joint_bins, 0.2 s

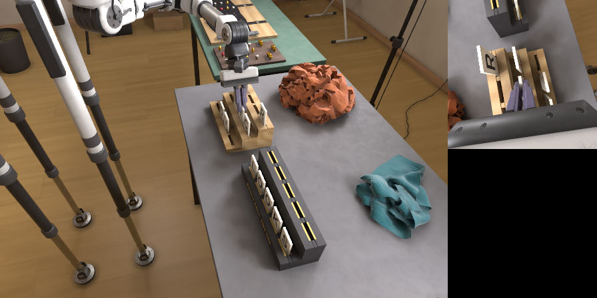R joints -45 81 96 127 93 64 16, 587 -226 97, -5 -45 -89, -99 11 0, 5. Torso joints 638. Base. Camera 270 -933 710, 24 65 -72, 94 -34 0

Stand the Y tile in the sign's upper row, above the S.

128 130 118 129 121 135 127 0 128 128 128 128
